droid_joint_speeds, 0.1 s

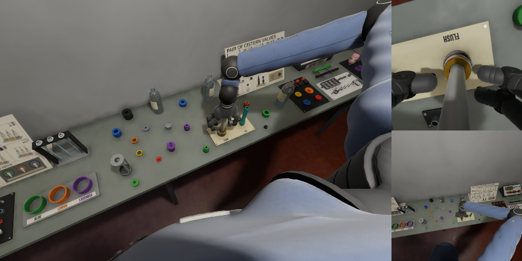R joints 84 56 -117 114 -63 -17 68, 591 -361 76, 1 -3 -100, 21 98 -3, 46, tips 0 -35 158, 15 34 160, -15 34 161. Torso joints 908. Base. Head -21 57. Camera 122 -33 890, 51 -19 -84, -36 -93 0

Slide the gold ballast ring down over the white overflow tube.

[0.03, 0.01, 0.01, 0.04, -0.04, 0.01, 0.03, 0.69, 0.000, 0.000, 0.000, 0.000, 0.000, 0.000, 0.000, 0.000, 0.000, 0.001, 0.000, 0.000, 0.00, 0.00, 0.00]
